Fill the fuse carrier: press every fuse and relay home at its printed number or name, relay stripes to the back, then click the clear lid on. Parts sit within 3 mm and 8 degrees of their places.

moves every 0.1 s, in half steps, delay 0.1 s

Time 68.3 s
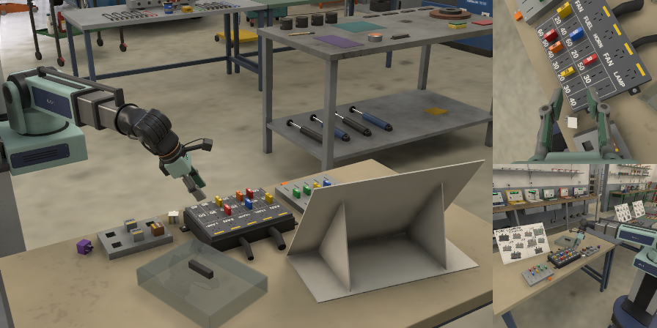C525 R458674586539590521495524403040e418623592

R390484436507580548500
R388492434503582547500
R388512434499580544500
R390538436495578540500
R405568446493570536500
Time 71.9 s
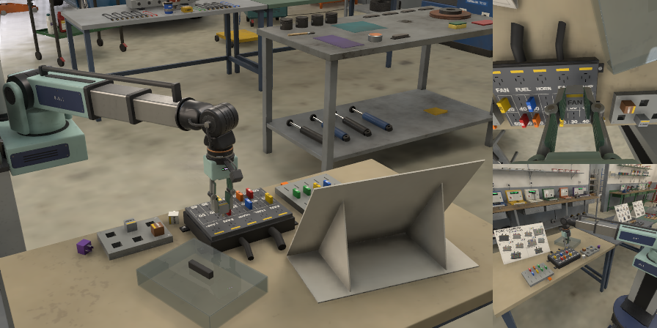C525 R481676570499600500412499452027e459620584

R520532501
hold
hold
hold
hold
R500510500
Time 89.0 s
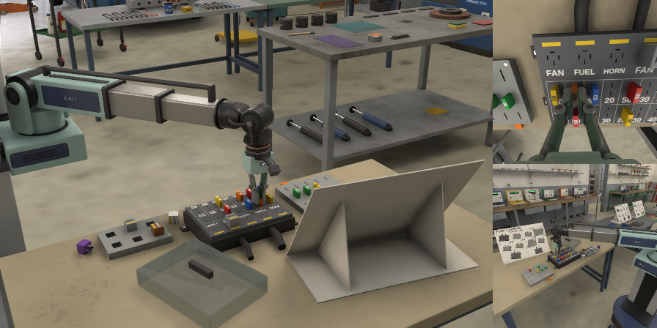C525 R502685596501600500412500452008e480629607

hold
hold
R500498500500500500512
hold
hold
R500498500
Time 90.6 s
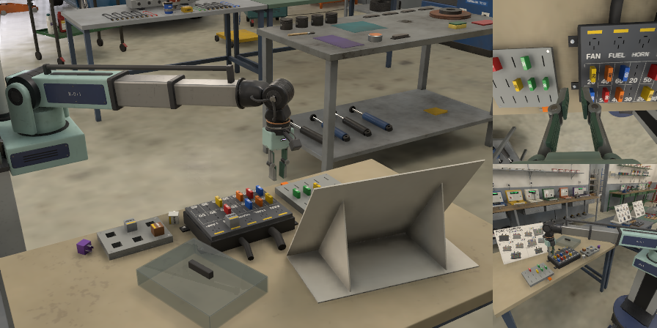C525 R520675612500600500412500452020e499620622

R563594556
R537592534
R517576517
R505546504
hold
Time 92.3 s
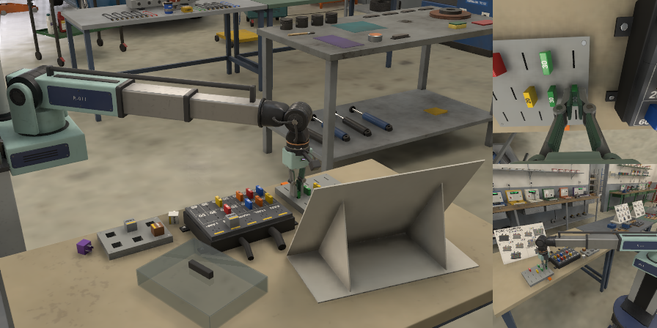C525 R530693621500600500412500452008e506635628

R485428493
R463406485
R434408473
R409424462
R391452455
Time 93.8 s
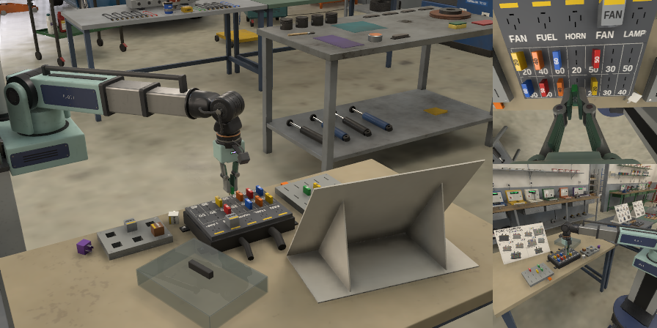C525 R483679601500600500412500452008e460624612

hold
hold
R500510500
R499520502
R499528502
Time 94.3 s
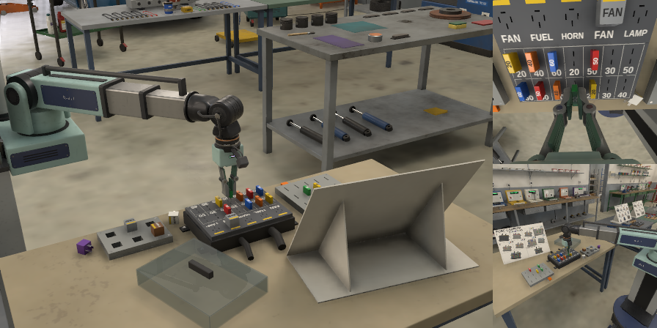C525 R482682600500600500412500452008e460626612

R500530500
R500528500
R500530500
R500526500
R500518500
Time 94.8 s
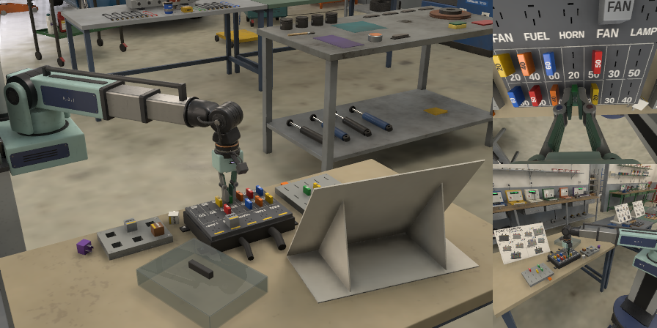C525 R482686600500600500412500452008e460629612

R500506500
R500498500
hold
R500496500
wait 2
R500496500500500500512
hold
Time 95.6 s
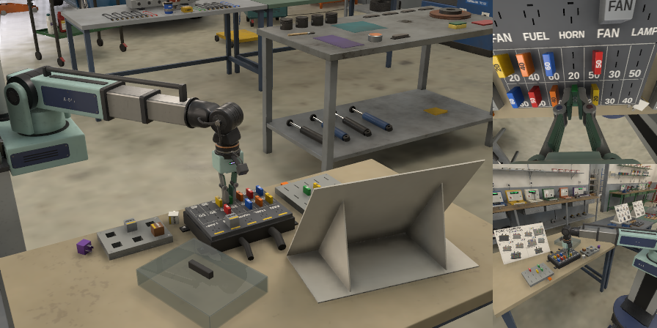C525 R482686600500600500412500452008e460629612

hold
R500500500
R503486500
R504458501
R519426508
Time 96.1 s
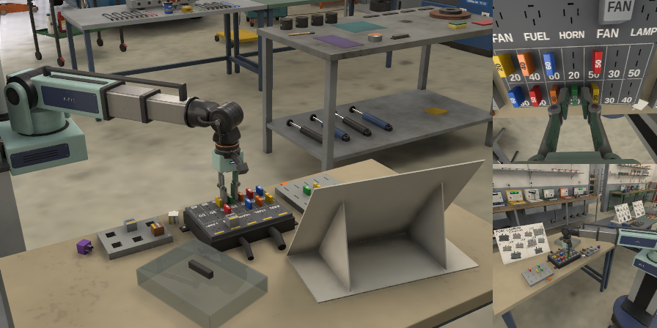C525 R482684600500600500412500452020e460627612

R541408519
R572414532
R597438543
R615468553
R624494555
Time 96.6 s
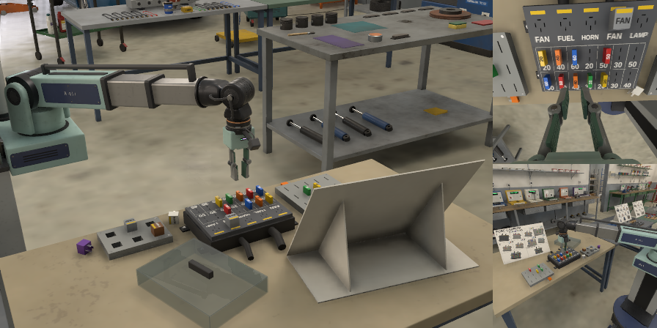C525 R492669605500600500412500452020e470615615

R627510557
R627522557
R627528557
R625532556
R624538555
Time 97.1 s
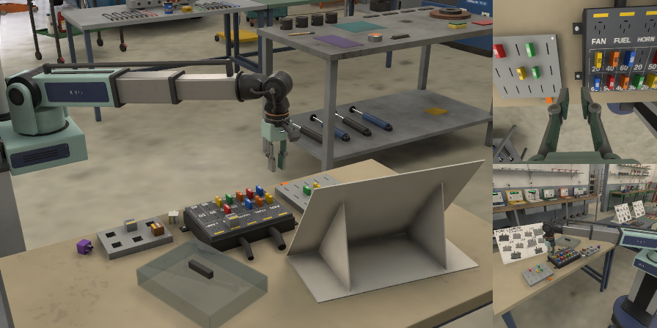C525 R521671618499600500412499452020e500617627

R621544555
R608562549
R589584541
R559590526
R532584514
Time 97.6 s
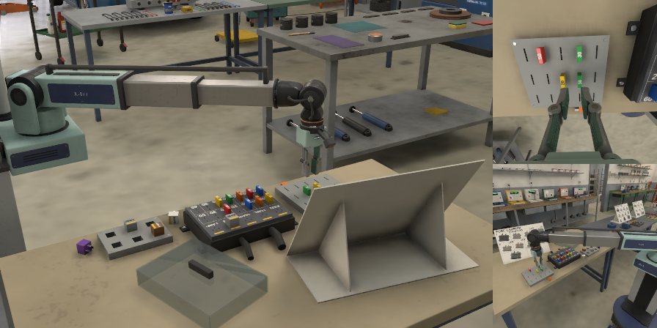C525 R542681627499600500412499452020e518625634

R513558506
R502534501
R500512500
hold
hold
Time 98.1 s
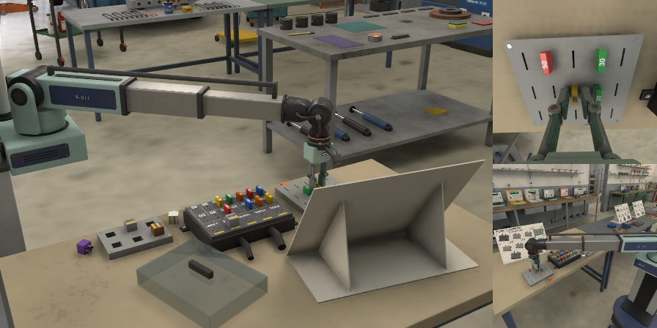C525 R546693629500600500412500452020e522636635

R500500500500500500480
hold
hold
hold
R500496500
R498470499
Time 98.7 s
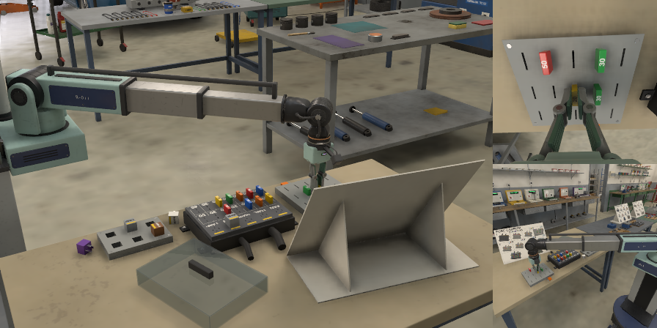C525 R546693629500600500412500452008e522636635

R492440494
R468418479
R441416458
R413436439
R396456428
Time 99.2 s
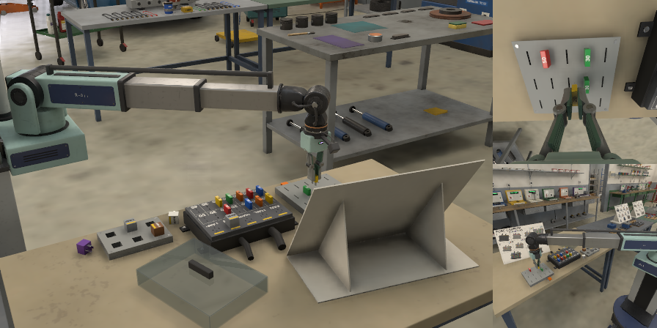C525 R542682626500600500412500452008e518626632

R387476420
R382484419
R381488418
R381490418
R381490418
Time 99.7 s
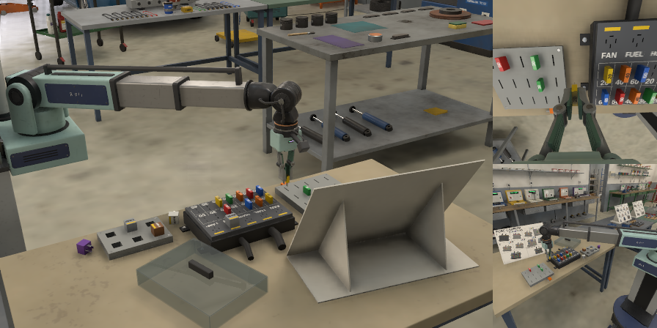C525 R516675608500600500412500452008e491620616

R382492419
R387502420
R393514425
R420532443
R450542466
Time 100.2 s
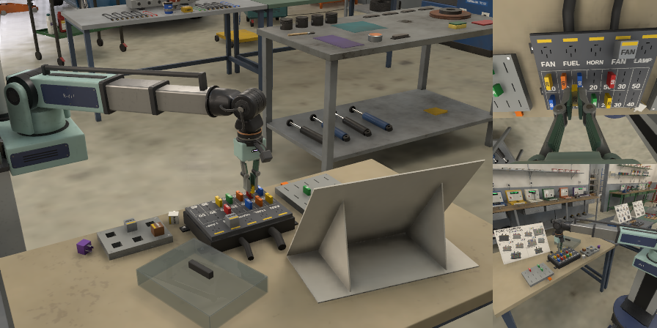C525 R495675593500600500412500452008e473620605

R479534485
hold
hold
R500502500
hold
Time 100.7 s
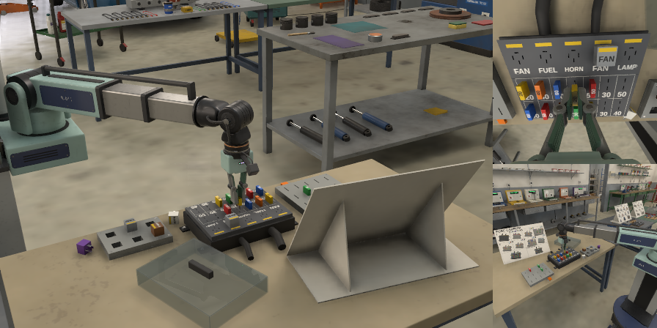C525 R488681589500600500412500452008e467625601

hold
R500510500
R500520500
R500528500
R500530500
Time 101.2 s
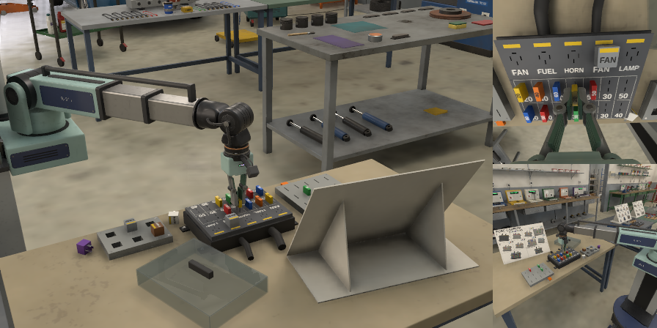C525 R488683589500600500412500452008e467626601

R500528500
R500530500
R500526500
R500520500
R500508500
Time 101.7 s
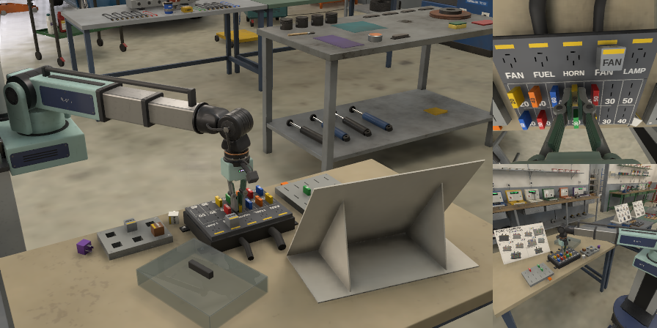C525 R488686589500600500412500452008e467629601

R500500500
R500498500
hold
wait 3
R500498500500500500512
hold
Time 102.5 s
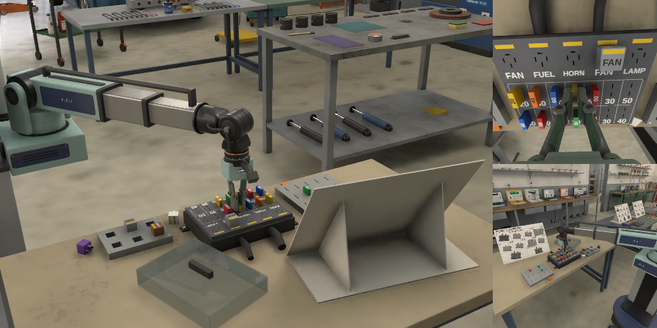C525 R488686589500600500412500452008e467629601

hold
hold
R502484501
R506456505
R523430517
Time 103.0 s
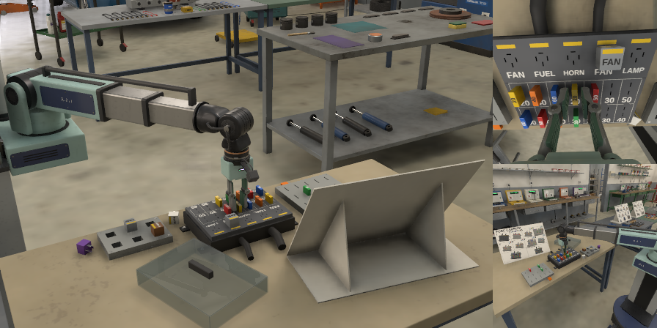C525 R488684589500600500412500452020e467629601

R548418536
R577428554
R598452570
R610476580
R615496584
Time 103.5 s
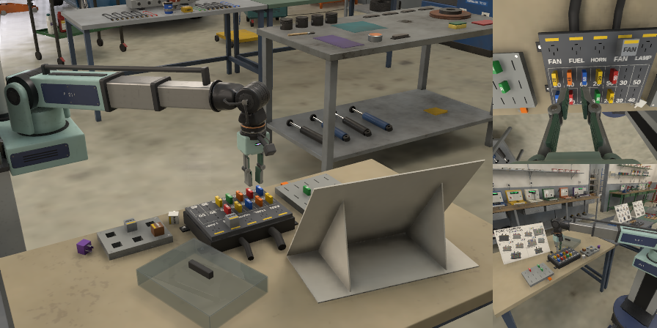C525 R504670600500600500412500452020e482616611

R617508585
R615514584
R613526583
R609542579501502498500
R597566568
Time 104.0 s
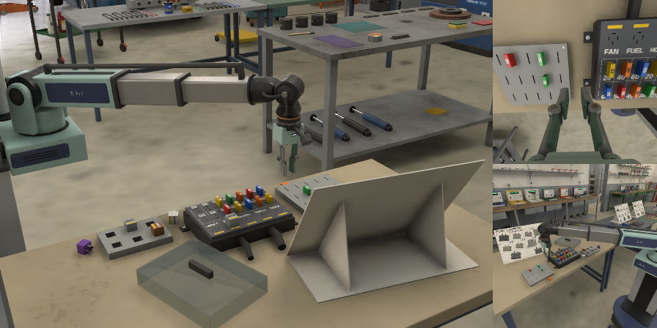C525 R525673616499600500412499452020e500617622

R575590553
R548598536
R524590521
R509564508
R502536501
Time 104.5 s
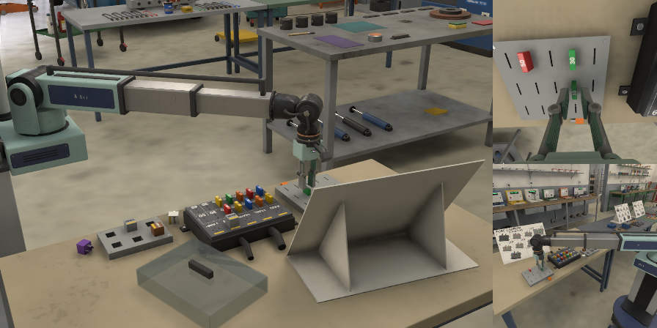C525 R538690625500600500412500453020e514632631

hold
hold
hold
R500500500500500500480
hold
hold
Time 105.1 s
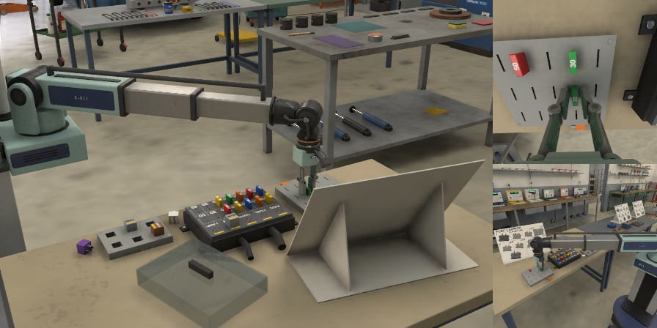C525 R538693625500600500412500453020e514636631

hold
hold
hold
R498494499
R498470499
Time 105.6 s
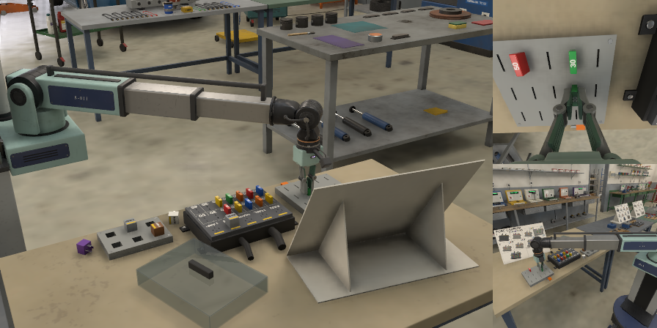C525 R538693625500600500412500453008e514636631

R493442496
R468420486
R439414472
R410430458
R389448451
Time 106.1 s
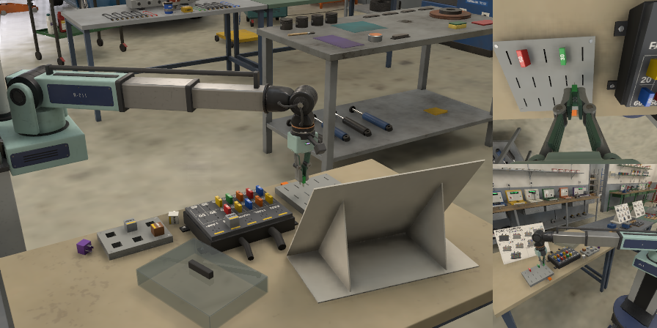C525 R532680622500600500412500453008e510626630

R379468445
R373478443
R373484443
R373484443
R373484443499498502500
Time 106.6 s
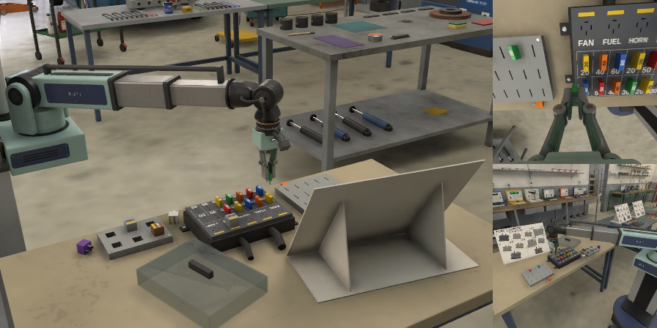C525 R504674609500600501412501453008e481619619

R372484441
R373488443
R373494443
R380514446
R394534452
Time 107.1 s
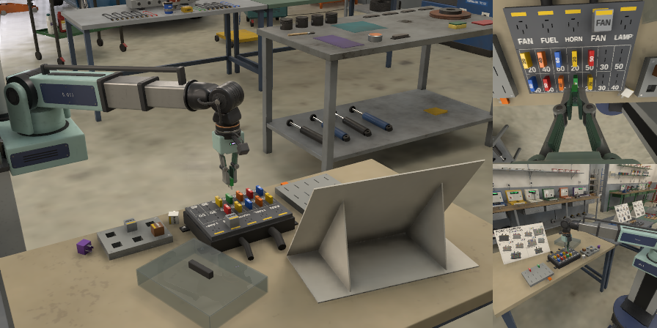C525 R480671598500600500412500452008e461617611

R426550467
R459554481
R484538491
R496522499500500500500
hold
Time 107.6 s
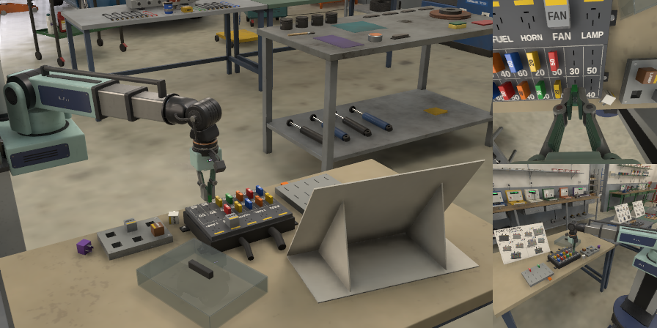C525 R468681593500600500412500452008e447625606

hold
R500500500
hold
R500506500
R500516500
R500524500
R500528500
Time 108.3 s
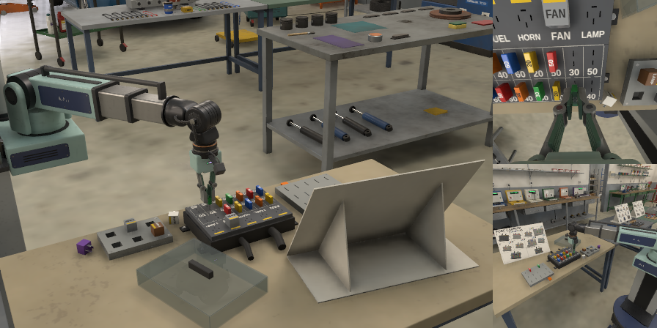C525 R468683593500600500412500452008e447627606

R500528500
R500530500
R500526500
R500524500
R500512500
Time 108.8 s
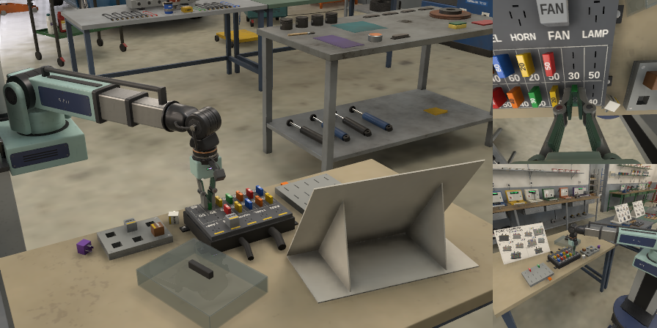C525 R468686593500600500412500452008e447629606

R500502500
R500498500
hold
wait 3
R500498500500500500512
hold
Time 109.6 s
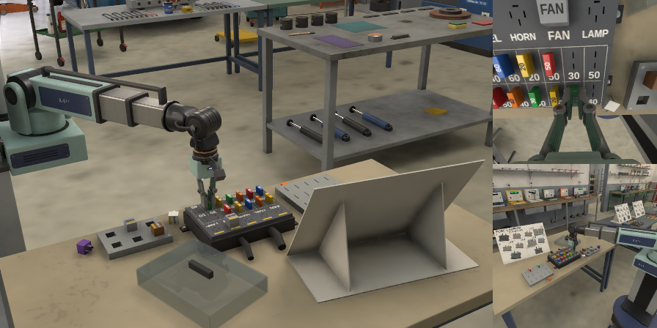C525 R468686593500600500412500452008e447629606

hold
hold
R500496500
R496476499
R485452496
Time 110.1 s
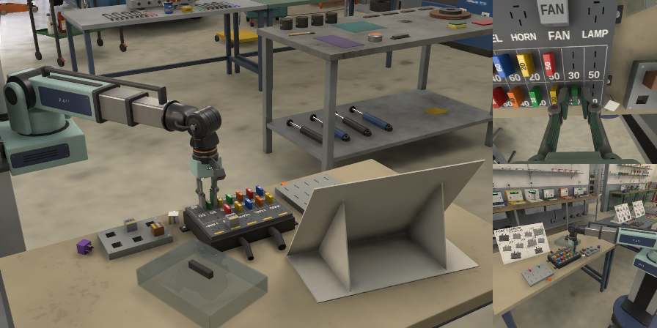C525 R468685593500600500412500452020e447628606

R459436489
R430436480500500500514
R404450474
R388468471500500500520
R381484468
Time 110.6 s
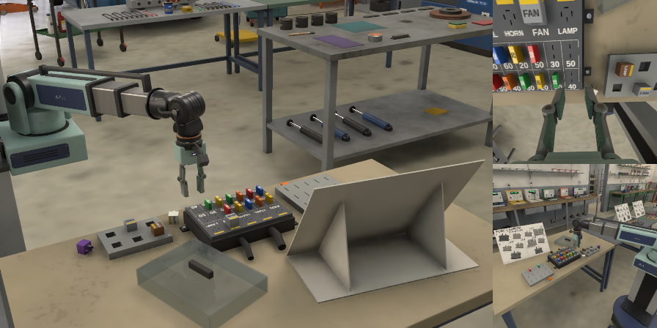C525 R454673589500600500412500452040e433619604

R377496466
R377504466
R378514468
R385532469
R395552472
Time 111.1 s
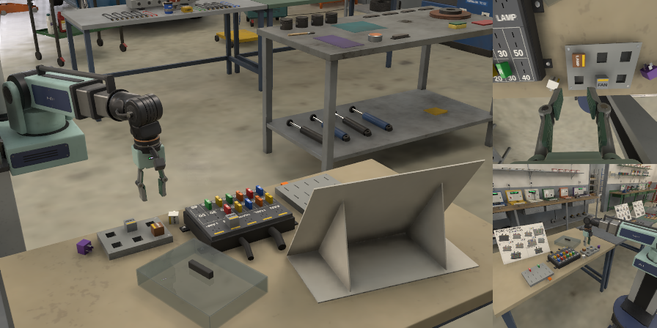C525 R431674583501600500412501452040e415619600

R422576478
R448590487
R474586494
R488568498
R496540499
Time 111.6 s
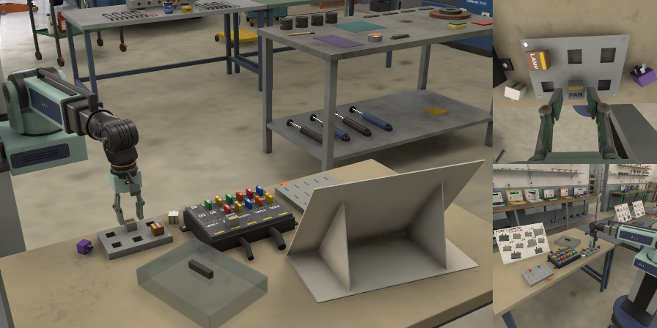C525 R417691579500600500412500452040e401633598

R500518500
hold
hold
hold
R500500500500500500460
hold
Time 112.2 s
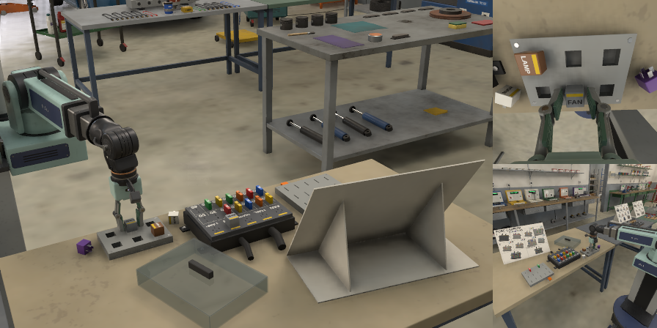C525 R417693579500600500412500452040e401635598

hold
hold
hold
hold
R500484500
R503458500
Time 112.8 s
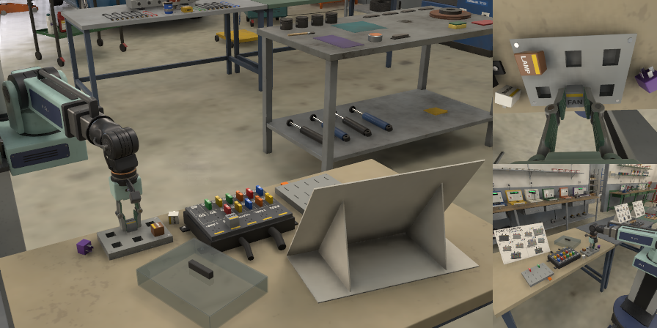C525 R417693579500600500412500452027e401635598

R521432502
R551418504
R584426506
R611444508
R627464510
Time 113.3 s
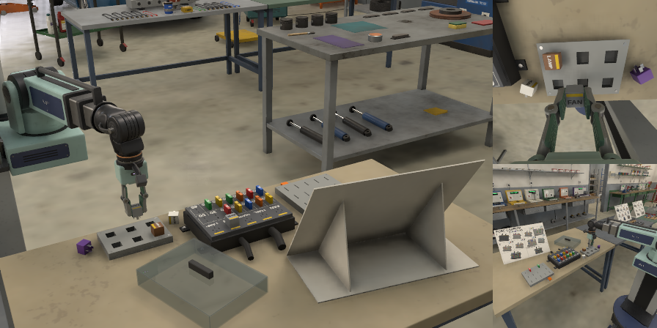C525 R424681579500600500412500452027e407625598

R636478513
R637484511
R637486511
R637486511
R639488512
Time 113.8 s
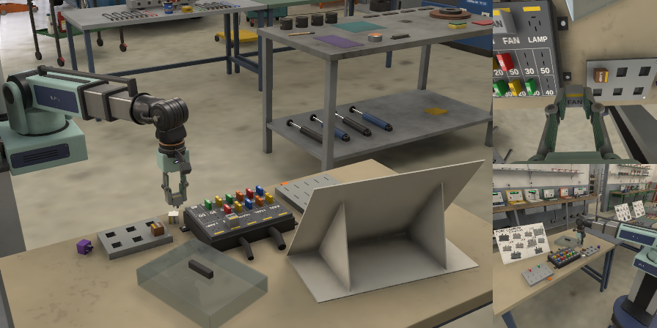C525 R451675582500600500412500452027e432620597

R639488512
R639488512
R637486511
R637486511
R637490511
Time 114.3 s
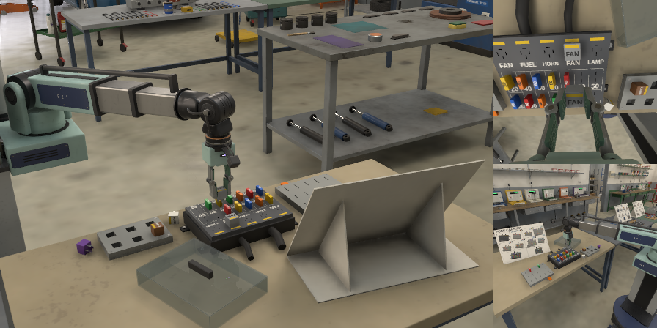C525 R480673584500600500412500452027e459618598

R639494512
R632508512
R622528511
R596546507
R561556505
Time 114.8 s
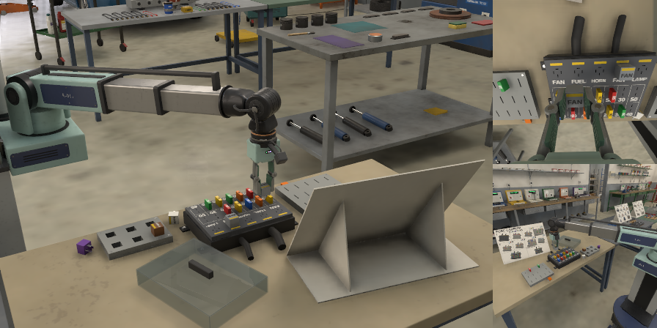C525 R508673587500600500412500452027e486618598

R530548502
hold
R502512501
hold
hold
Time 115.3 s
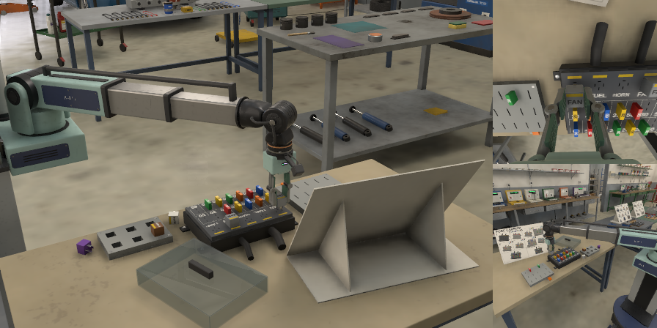C525 R516681587500600500412500452027e493625598

R500500500
R500500500
R500510500
R500520500
R500526500
R500526500
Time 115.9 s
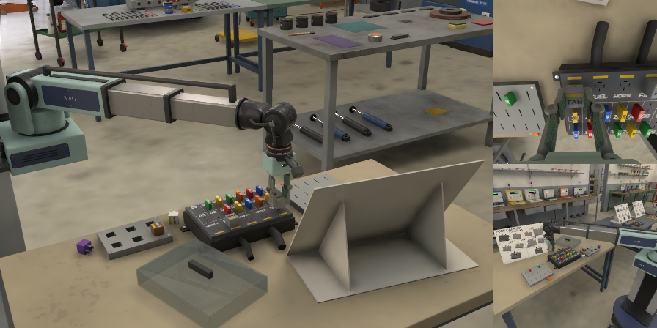C525 R516682587500600500412500452027e493626598

R500526500
R500530500
R500528500
R500522500
R500510500
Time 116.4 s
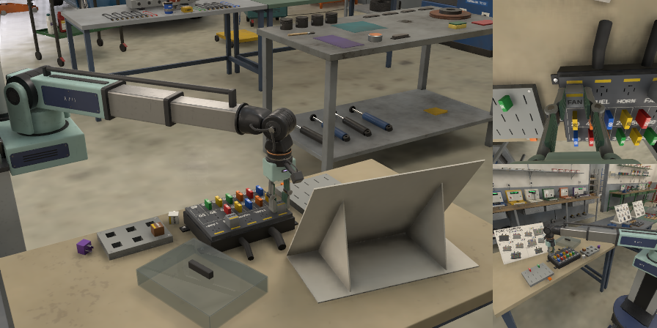C525 R516686587500600500412500452027e494629598

R500500500
R500498500
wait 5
R500496500
hold
hold
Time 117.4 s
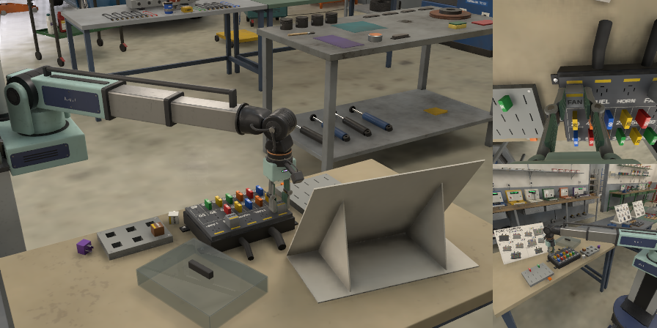C525 R516686587500600500412500452027e493629598

R500496500500500500512
hold
hold
hold
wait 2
R502484501
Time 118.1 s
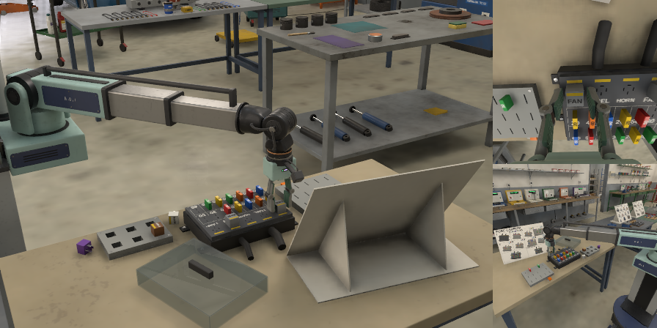C525 R516685587500600500412500452039e494629598

R505456504
R519432518
R543424539
R569442561500500500482
R590474579
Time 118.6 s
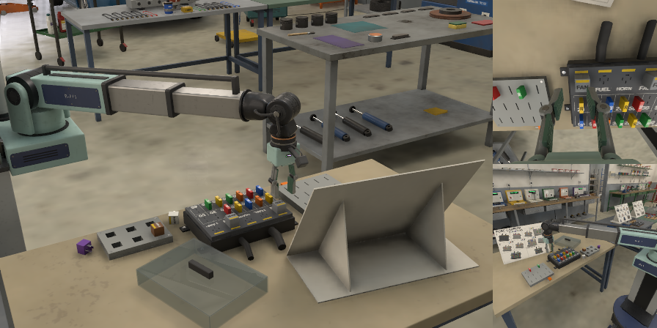C525 R522673592500600500412500452039e499618603

R598508588500498500500
R601536591
R591560582
R574584568
R552592547
